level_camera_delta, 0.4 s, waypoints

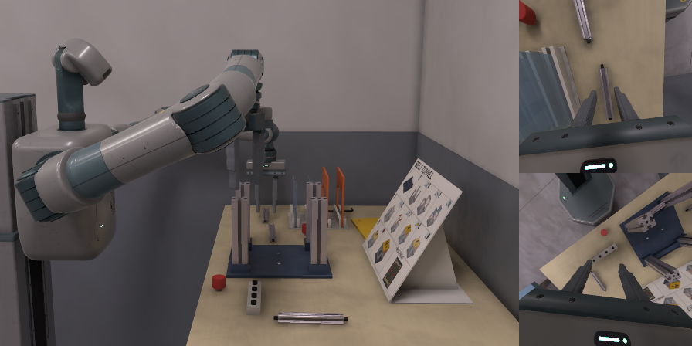R -31 303 1414, 0 100 0, 69 0 73, 64. L 23 543 2092, 0 100 0, -100 0 4, 42. Base. Camera 580, 0 20 98, 100 0 0

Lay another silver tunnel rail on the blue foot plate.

L499523501500500500500 B500500500
